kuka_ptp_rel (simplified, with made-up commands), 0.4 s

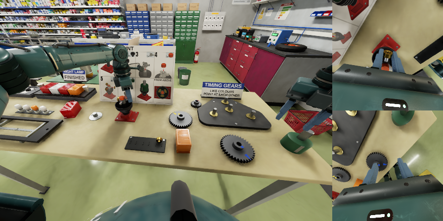R joints 131 70 -114 107 106 -99 76, 401 -358 179, 1 -1 -100, -64 -77 0, 55. L joints 110 35 -112 71 109 -85 -28, 566 243 115, 0 -1 -100, -87 -50 1, 24. Torso joints 481. Base. Camera 114 9 421, 77 8 -63, 10 -99 0

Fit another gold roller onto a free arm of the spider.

L: PTP_REL {A1 0.34, A2 1.83, A3 -0.02, A4 1.69, A5 -0.45, A6 -0.07, A7 -0.09}
L: GRIP(17.6)
